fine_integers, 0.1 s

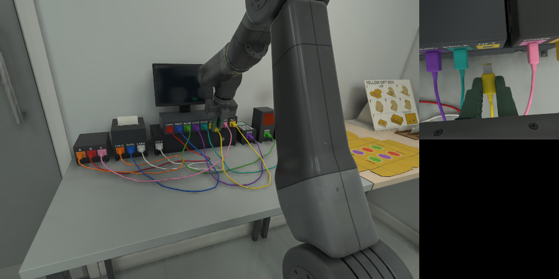R 683 -46 913, 37 1 -93, 3 -100 0, 15. Base. Camera -59 242 1195, 87 -31 -39, -32 -95 3
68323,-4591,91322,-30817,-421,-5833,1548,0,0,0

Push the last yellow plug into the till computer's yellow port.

68944,-4707,91259,-30815,-424,-5834,47,3,5,2
